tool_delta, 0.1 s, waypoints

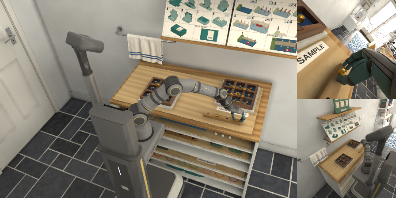R 405 1295 1142, 4 100 -1, 90 -4 -42, 28, tips 13 19 105, 17 60 106, 3 59 106. Base. Camera 1341, -7 68 73, 99 11 0

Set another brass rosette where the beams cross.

R500499503499502500499t500499500i501500500m500500500 B500501500
